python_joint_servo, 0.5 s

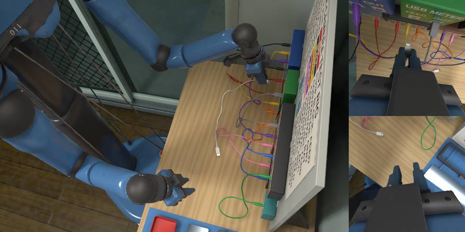R joints 9 -8 130 24 -104 -45, 428 -184 244, 34 34 -88, 71 -70 0, 28. L joints 6 18 102 2 -101 -5, 593 260 248, 34 0 -94, 1 -100 0, 12. Torso joints 801. Base. Camera 599 -381 1156, -27 41 -87, 95 28 -16
right.servo_j([0.163, -0.136, 2.273, 0.416, -1.808, -0.793])
right.gripper.move(0.028)
left.servo_j([0.101, 0.310, 1.787, 0.034, -1.756, -0.079])
left.gripper.move(0.012)
torso.move(0.801)
base.move(0.000, 0.000, 0.000)

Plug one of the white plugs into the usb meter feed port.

left.servo_j([0.090, 0.416, 1.610, 0.036, -1.675, -0.077])
left.gripper.move(0.000)
